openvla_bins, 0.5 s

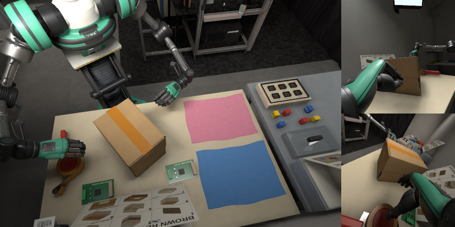R -413 149 792, 8 39 92, 97 -26 2, 89, tips 15 -9 124, 21 96 126, 4 94 125, -13 95 121, -28 98 106. L -72 -70 960, -77 59 24, 10 -26 96, 0, tips 15 -42 124, 21 -52 126, 4 -50 125, -12 -51 122, -28 -53 110. Base. Camera 1711, 0 -51 -86

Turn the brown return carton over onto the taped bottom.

163 115 129 177 148 96 179 128 132 128 128 122 128 128 121 128 128 121 128 128 122 129 128 128 128 128 128 128 0 128 128 128 128 128 128 128 128 128 128 128 128 128 128 128 128 128 128
